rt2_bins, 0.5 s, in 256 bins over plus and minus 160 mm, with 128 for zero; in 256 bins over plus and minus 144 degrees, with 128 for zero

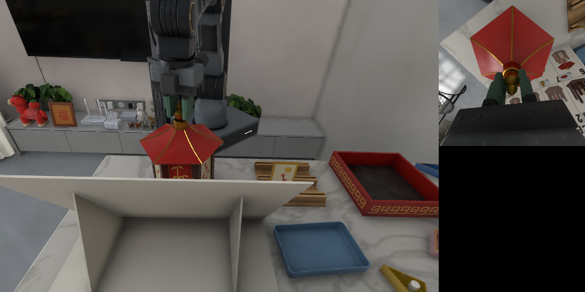R 335 -322 237, -1 0 -100, 84 54 0, 27. Base. Camera 744 -574 462, -61 56 -56, 66 75 4

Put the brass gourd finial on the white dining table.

0 128 128 128 128 128 181 206 128 128 128
